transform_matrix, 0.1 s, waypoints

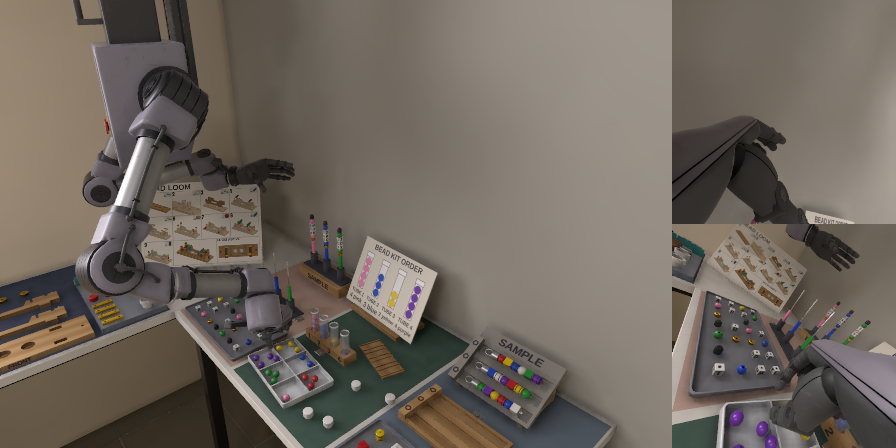R 170 -257 808, 5 18 -98, 47 86 18, 9, tips 14 29 125, 22 64 126, 5 43 74, -11 40 66, -27 38 59. L 344 107 1104, 40 -89 -22, -88 -30 -37, 96, tips 15 12 123, 26 -105 124, 5 -106 125, -16 -106 121, -40 -102 103. Base. Camera -98 -1221 1560, 39 82 -41, 90 -44 -3
right matrix: -0.880 0.473 0.053 0.170 0.474 0.862 0.182 -0.257 0.040 0.185 -0.982 0.808; gripper: 0.009; thumb: 0.014 0.029 0.125; index: 0.022 0.064 0.126; middle: 0.005 0.043 0.074; ring: -0.011 0.040 0.066; little: -0.027 0.038 0.059
left matrix: -0.260 -0.879 0.399 0.344 -0.339 -0.304 -0.890 0.107 0.904 -0.366 -0.219 1.104; gripper: 0.096; thumb: 0.015 0.012 0.123; index: 0.026 -0.105 0.124; middle: 0.005 -0.106 0.125; ring: -0.016 -0.106 0.121; little: -0.040 -0.102 0.103
base: 0.000 0.000 0.000

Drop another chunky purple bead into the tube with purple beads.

right matrix: -0.895 0.444 0.038 0.167 0.444 0.885 0.136 -0.263 0.027 0.138 -0.990 0.806; thumb: 0.013 0.028 0.125; middle: 0.005 0.043 0.073; ring: -0.012 0.040 0.065
left matrix: -0.262 -0.878 0.401 0.344 -0.344 -0.303 -0.889 0.107 0.902 -0.371 -0.222 1.104; ring: -0.016 -0.106 0.122
